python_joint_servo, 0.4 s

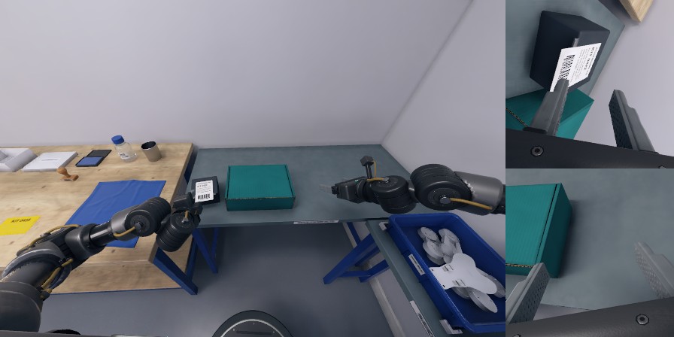R joints 85 63 -99 127 -34 -39 -68, 556 -281 1053, 72 27 -64, 35 -94 0, 90. L joints 39 42 -60 132 -59 -95 52, 514 242 992, 87 13 -48, 44 24 87, 44. Torso joints 822. Base. Camera 133 3 1523, 72 3 -69, 4 -100 0
right.servo_j([1.479, 1.104, -1.736, 2.221, -0.591, -0.680, -1.183])
right.gripper.move(0.090)
left.servo_j([0.684, 0.725, -1.055, 2.300, -1.036, -1.653, 0.909])
left.gripper.move(0.044)
torso.move(0.822)
base.move(0.000, 0.000, 0.000)

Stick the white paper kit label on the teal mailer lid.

left.servo_j([0.707, 0.663, -1.103, 2.184, -1.097, -1.641, 0.898])
